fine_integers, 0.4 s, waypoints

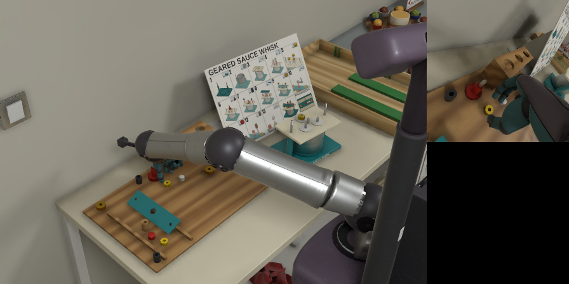R 715 71 58, 0 0 -100, 42 -91 0, 32, tips 15 23 124, 24 70 126, 6 70 125, -10 40 66, -21 39 60. Base. Camera -365 906 1248, 57 -55 -62, -70 -71 -1
71512,7054,5789,-30659,-6729,-30,3226,1485,2285,12449,2398,7004,12571,592,7018,12493,-983,3994,6574,-2143,3865,5968,0,0,0

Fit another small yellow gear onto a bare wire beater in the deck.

71394,6860,2606,-30663,-6735,-4,3273,1485,2185,12449,2398,7104,12571,592,7118,12593,-989,3991,6563,-2119,3861,5977,-9,-7,0
